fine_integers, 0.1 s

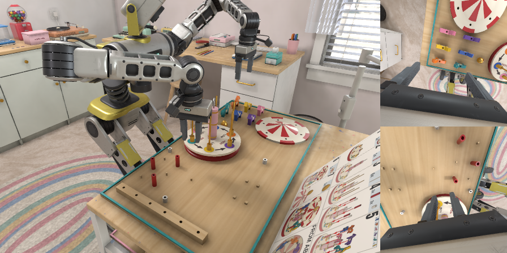R 435 -206 124, -2 7 -100, -96 -27 0, 30. L 384 270 185, 0 0 -100, 0 -100 0, 110. Base. Camera 793 -739 527, -49 72 -50, 83 56 0
43482,-20578,12433,-24616,18718,935,3007,38436,26962,18504,31412,-6,6,11000,0,0,0

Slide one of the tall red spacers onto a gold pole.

40785,-21946,9508,-25326,18289,266,3007,38440,26946,18516,31415,-3,9,11000,-2,2,3
